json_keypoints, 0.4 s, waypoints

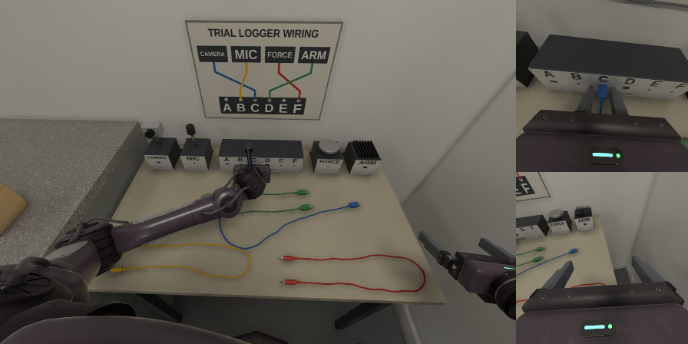R 447 -311 160, 86 14 -49, 16 -99 0, 110. L 627 196 50, 79 22 -57, 27 -96 0, 29. Base. Head 17 47. Camera 130 23 596, 65 20 -74, 30 -95 0
{"right": {"points": [343.8, -327.9, 219.0, 436.6, -247.2, 159.7, 457.3, -375.6, 160.2]}, "left": {"points": [531.6, 169.6, 117.9, 633.4, 172.4, 49.9, 620.3, 219.5, 49.7]}, "base": [0.0, 0.0, 0.000], "head": [0.304, 0.823]}

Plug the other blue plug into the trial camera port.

{"right": {"points": [344.1, -327.9, 219.0, 436.8, -247.3, 159.6, 457.6, -375.6, 160.1]}, "left": {"points": [487.1, 155.0, 150.6, 588.8, 155.0, 82.4, 576.9, 202.5, 82.2]}, "base": [0.2, 0.0, 0.000], "head": [0.302, 0.824]}
